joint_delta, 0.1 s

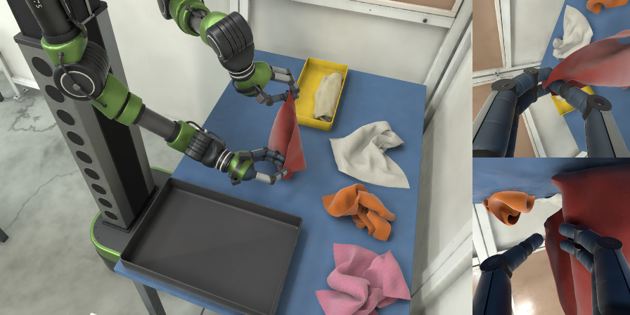R joints -24 -1 50 -127 -42 43, 548 -56 86, 82 52 -24, -53 84 -1, 20, tips 0 -19 145, 12 18 147, -12 18 147. L joints -43 12 96 -19 -105 70, 536 -1 298, 70 48 -53, -47 -25 -85, 0, tips 0 4 142, 12 -6 145, -12 -6 145. Torso joints 825. Base. Camera 678 -722 892, -24 61 -75, 93 37 0

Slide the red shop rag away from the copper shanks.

Rt500500500i500500500m500499500 Lt500487493i500513494m500514493 B500500500
